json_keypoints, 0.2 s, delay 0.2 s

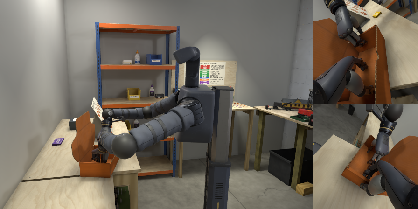R 532 -78 52, 1 -6 -100, -3 100 -6, 13, tips 15 32 124, 23 59 124, 5 60 123, -10 43 56, -22 42 51. L 522 65 19, 9 2 -100, -51 86 -3, 56, tips 15 -11 124, 24 -82 126, 6 -82 126, -10 -40 67, -21 -39 60. Base. Camera 145 1227 607, 7 -98 -20, -100 -7 1
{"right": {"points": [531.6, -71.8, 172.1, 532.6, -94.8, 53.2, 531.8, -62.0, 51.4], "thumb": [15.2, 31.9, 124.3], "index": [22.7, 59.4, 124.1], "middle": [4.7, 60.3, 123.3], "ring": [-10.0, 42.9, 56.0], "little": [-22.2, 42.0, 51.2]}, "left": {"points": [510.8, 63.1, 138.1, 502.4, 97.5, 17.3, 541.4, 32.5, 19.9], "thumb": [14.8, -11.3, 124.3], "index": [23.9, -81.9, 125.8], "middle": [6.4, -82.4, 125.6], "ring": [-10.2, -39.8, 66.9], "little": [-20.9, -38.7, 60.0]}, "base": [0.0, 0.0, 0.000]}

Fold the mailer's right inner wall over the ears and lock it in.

{"right": {"points": [534.4, -92.3, 171.4, 534.3, -91.9, 50.9, 533.9, -71.9, 52.7], "thumb": [20.4, 74.4, 100.9], "index": [20.4, 42.7, 117.4], "middle": [4.9, 43.8, 116.1], "ring": [-10.0, 43.0, 55.6], "little": [-21.7, 41.5, 51.8]}, "left": {"points": [509.8, 65.6, 121.4, 505.5, 90.8, 0.3, 536.8, 39.1, 3.6], "thumb": [23.7, -20.6, 124.7], "index": [23.9, -82.1, 125.8], "ring": [-10.3, -40.0, 66.8], "little": [-20.6, -38.8, 60.1]}}
